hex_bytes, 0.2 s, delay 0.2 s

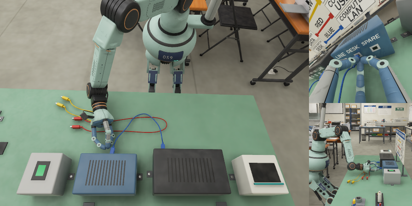R -151 664 208, 30 14 -94, -42 91 1, 1, tips 0 -12 145, 9 4 145, -4 2 145. Base. Camera 713, 5 85 53, 100 -6 0

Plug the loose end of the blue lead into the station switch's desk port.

80D7D37D1800800800CC1800800800800800800800800800800800800
